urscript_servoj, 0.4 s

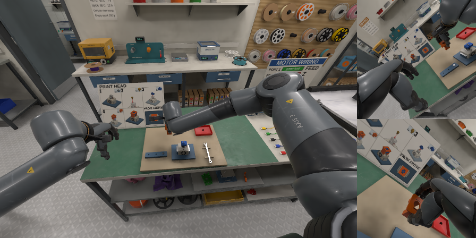R joints 91 45 -111 95 49 -51 102, 669 -87 137, 1 1 -100, 99 -16 1, 45, tips 16 15 123, 26 76 125, 6 76 124, -13 40 60. L joints 28 64 -31 141 43 -85 58, 491 159 263, 0 0 -100, -99 15 0, 69, tips 17 -4 123, 27 -89 125, 6 -89 125, -13 -40 67. Torso joints 756. Camera 133 -18 667, 73 -17 -66, -22 -98 0
servoj([1.5817, 0.7919, -1.9395, 1.6536, 0.8610, -0.8905, 1.7870]) # right
rq_move(136) # right
set_thumb([0.016, 0.015, 0.123]) # right
set_index([0.026, 0.076, 0.125]) # right
set_middle([0.006, 0.076, 0.124]) # right
set_ring([-0.013, 0.040, 0.060]) # right
servoj([0.4952, 1.1238, -0.5418, 2.4601, 0.7536, -1.4919, 1.0144]) # left
rq_move(72) # left
set_thumb([0.017, -0.004, 0.123]) # left
set_index([0.027, -0.089, 0.125]) # left
set_middle([0.006, -0.089, 0.125]) # left
set_ring([-0.013, -0.040, 0.067]) # left
set_torso([0.756])

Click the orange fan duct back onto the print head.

servoj([1.6121, 1.0682, -1.9789, 2.0316, 0.7179, -0.9714, 1.8855]) # right
rq_move(175) # right
set_thumb([0.019, 0.047, 0.115]) # right
set_index([0.025, 0.059, 0.121]) # right
set_middle([0.006, 0.060, 0.120]) # right
set_ring([-0.013, 0.042, 0.057]) # right
servoj([0.4924, 1.1246, -0.5426, 2.4597, 0.7510, -1.4892, 1.0139]) # left
set_middle([0.006, -0.090, 0.125]) # left
set_torso([0.757])
